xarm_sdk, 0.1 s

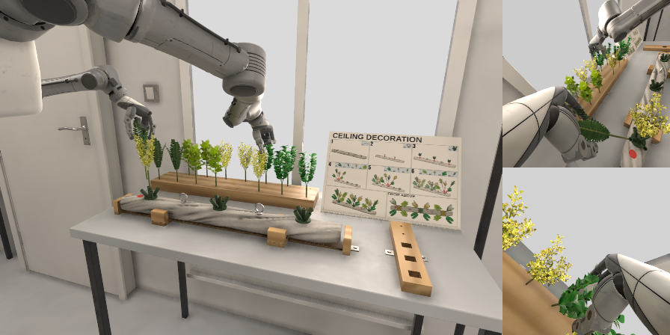R 846 -281 129, 2 -26 -97, 100 7 0, 51, tips 11 5 134, 16 97 136, 6 47 80, -11 43 71. L 584 103 215, -25 -18 -95, -87 48 14, 30, tips 14 -20 134, 17 -82 135, 7 -49 68, -11 -47 60. Base. Camera -230 -679 397, 88 38 -27, 39 -92 0
right.set_servo_cartesian([846.0, -281.4, 129.2, -180.0, 14.8, 93.8])
right.set_gripper_position(415)
right.move_thumb(11.2, 5.2, 133.9)
right.move_index(16.2, 97.0, 135.6)
right.move_middle(6.2, 47.2, 79.9)
right.move_ring(-10.7, 43.4, 71.2)
left.set_servo_cartesian([583.6, 103.4, 214.6, 171.7, -16.1, -116.5])
left.set_gripper_position(242)
left.move_thumb(13.5, -19.7, 133.9)
left.move_index(16.5, -82.3, 134.9)
left.move_middle(7.1, -48.6, 67.6)
left.move_ring(-10.9, -46.8, 60.5)
base.move(0.0, 0.0, 0.0)

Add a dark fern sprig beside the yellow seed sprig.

right.set_servo_cartesian([846.0, -281.2, 129.2, -179.9, 14.9, 93.8])
right.set_gripper_position(418)
right.move_thumb(11.4, 5.5, 133.9)
right.move_index(16.2, 97.2, 135.6)
right.move_ring(-10.7, 43.4, 70.4)
left.set_servo_cartesian([582.9, 102.5, 211.7, 171.7, -16.1, -116.5])
left.set_gripper_position(121)
left.move_thumb(11.5, -28.3, 132.8)
left.move_index(16.8, -75.2, 134.1)
left.move_middle(7.1, -47.9, 68.2)
base.move(-0.1, -0.1, 0.0)
